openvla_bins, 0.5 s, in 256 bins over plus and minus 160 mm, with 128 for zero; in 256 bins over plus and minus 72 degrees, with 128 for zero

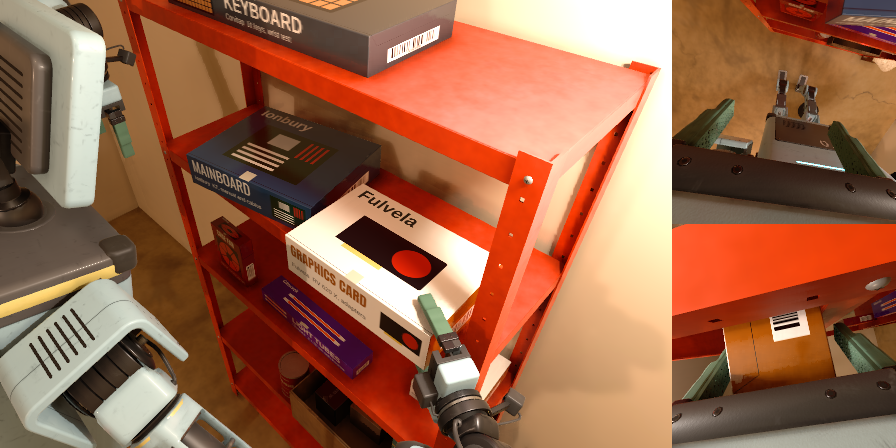R 129 156 716, -25 -65 72, 0 75 67, 110. L -434 -166 927, 1 75 66, 71 46 -53, 110. Camera 1822, -1 -75 -66

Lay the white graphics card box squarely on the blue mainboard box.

129 127 129 128 128 128 162 128 128 128 128 128 128 255
